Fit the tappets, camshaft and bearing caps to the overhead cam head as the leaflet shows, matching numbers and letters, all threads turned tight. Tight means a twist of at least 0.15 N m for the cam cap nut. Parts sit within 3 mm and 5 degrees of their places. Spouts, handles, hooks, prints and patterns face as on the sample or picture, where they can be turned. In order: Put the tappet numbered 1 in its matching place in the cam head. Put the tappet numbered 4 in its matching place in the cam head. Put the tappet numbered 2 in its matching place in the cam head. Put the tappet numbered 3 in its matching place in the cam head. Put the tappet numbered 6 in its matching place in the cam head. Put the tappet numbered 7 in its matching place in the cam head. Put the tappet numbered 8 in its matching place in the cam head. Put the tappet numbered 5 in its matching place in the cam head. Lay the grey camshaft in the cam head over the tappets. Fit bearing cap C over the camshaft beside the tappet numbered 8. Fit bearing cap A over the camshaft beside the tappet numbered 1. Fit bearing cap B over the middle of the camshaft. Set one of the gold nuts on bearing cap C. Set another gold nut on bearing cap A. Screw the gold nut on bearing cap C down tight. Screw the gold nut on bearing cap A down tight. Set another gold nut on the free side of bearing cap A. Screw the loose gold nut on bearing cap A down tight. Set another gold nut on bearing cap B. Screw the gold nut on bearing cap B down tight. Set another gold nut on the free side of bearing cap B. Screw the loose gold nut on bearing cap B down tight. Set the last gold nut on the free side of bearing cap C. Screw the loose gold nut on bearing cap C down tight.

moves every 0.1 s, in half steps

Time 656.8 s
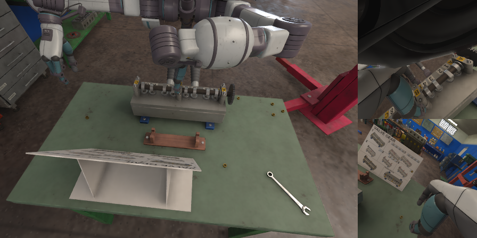C553 R397608384500600500491500400032t521521653i522595654m509554592e341586504 L505621388500600500477500403041t522483653i522400655m509445579e596574399

L500516500
hold
hold
hold
Rt500499500i500502500 L500500500
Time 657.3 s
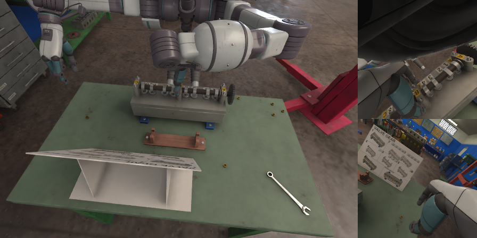C553 R397608384500600500491500400032t521521653i522595654m509554592e341586504 L505623388500600500477500403041t522483653i522400655m509445579e596575399

Rt500491501i499510501
Rt500479501i499523501
Rt500472500i500525500
Rt501476498i501523497
Rt500484497
